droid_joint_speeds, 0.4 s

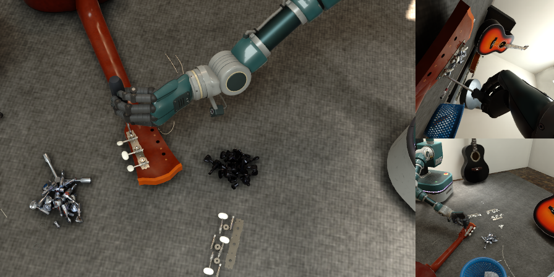R joints 12 62 -38 71 96 29 -100, 588 -565 145, 63 -76 -18, 78 61 15, 18, tips 4 28 123, 21 61 125, 4 63 126, -13 64 123, -28 60 109. Torso joints 9. Camera 823 -87 1004, -34 -33 -88, -80 60 8

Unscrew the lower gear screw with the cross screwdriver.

[0.57, 0.04, -0.87, -0.85, -1.91, 0.85, 2.11, 0.97, 0.000, 0.000, 0.000, 0.000, 0.000, 0.000, 0.000, 0.000, 0.000, 0.000, 0.000, 0.000, 0.000, 0.000, 0.000, 0.000]
